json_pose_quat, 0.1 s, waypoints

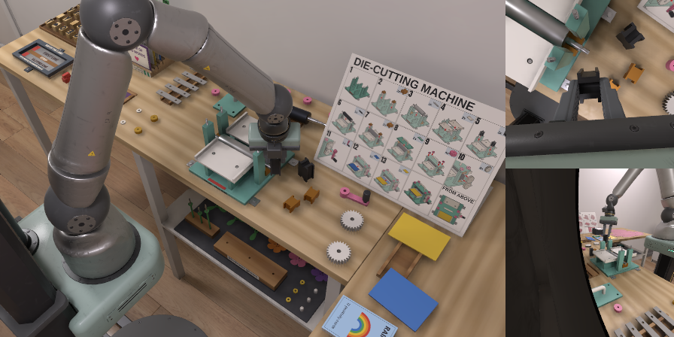R 453 -148 144, 21 15 -97, 60 -80 0, 24. Camera -168 -634 981, 50 45 -74, 63 -78 -5
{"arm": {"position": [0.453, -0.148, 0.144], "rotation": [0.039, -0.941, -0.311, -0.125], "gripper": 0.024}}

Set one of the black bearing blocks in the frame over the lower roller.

{"arm": {"position": [0.454, -0.148, 0.178], "rotation": [0.041, -0.942, -0.309, -0.125], "gripper": 0.016}}
